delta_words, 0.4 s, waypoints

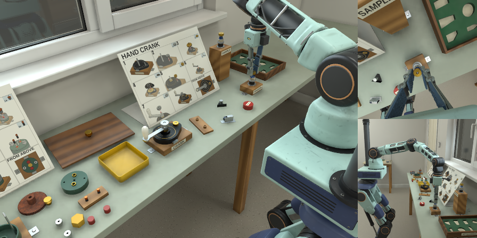R 312 575 1166, 1 100 0, 83 -1 56, 24. Camera 1418, -2 58 81, 100 3 0

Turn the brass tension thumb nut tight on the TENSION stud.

R right 1 up 2 cw 2 close 10
